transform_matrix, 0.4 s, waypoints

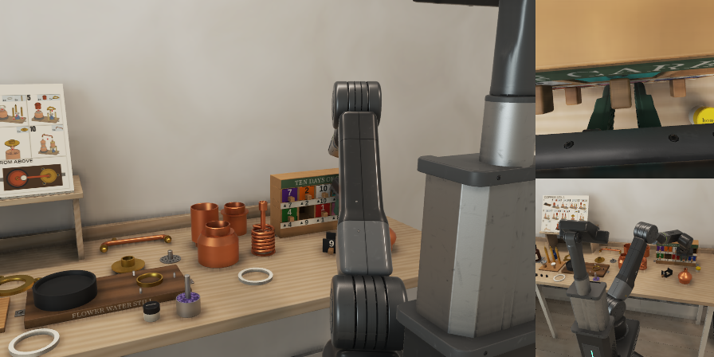R 687 -350 68, 46 0 -89, 0 -100 0, 21. Base. Camera -522 434 506, 89 -39 -23, -40 -92 0
matrix: 0.886 0.004 0.464 0.687 0.002 -1.000 0.003 -0.350 0.464 -0.002 -0.886 0.068; gripper: 0.021
base: 0.000 0.000 0.000

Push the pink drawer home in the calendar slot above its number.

matrix: 0.882 -0.005 0.471 0.672 -0.007 -1.000 0.001 -0.348 0.471 -0.004 -0.882 0.073; gripper: 0.024
